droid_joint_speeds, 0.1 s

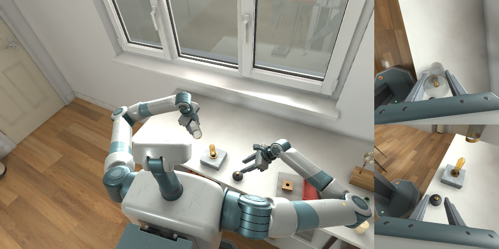R joints 40 54 -53 121 85 -67 142, 475 -150 133, 0 62 -79, 100 1 0, 50. L joints 78 35 -71 117 74 -103 152, 579 141 268, 21 0 -98, 94 -28 20, 58. Torso joints 749. Camera -223 -262 1260, 60 33 -73, 31 -93 -17

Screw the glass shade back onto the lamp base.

[-0.04, -0.03, -0.03, -0.03, -0.05, 0.04, -0.02, 0.61, 0.18, -0.40, -0.28, -0.43, 0.38, 0.14, 0.00, 0.61, -0.004]
